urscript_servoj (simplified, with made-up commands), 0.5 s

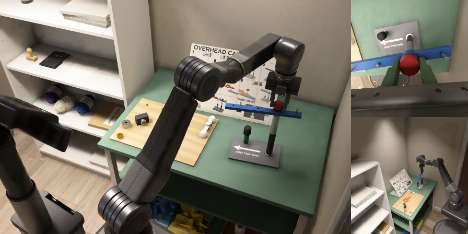R joints 12 50 39 0 90 156, 691 -205 274, 0 0 -100, 20 -98 0, 36. Torso joints 415. Camera -343 -483 1143, 60 43 -67, 56 -83 -3
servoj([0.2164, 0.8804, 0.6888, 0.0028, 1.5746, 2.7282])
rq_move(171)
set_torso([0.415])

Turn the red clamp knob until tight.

servoj([0.2159, 0.8850, 0.6851, 0.0038, 1.5753, 2.9109])
rq_move(143)
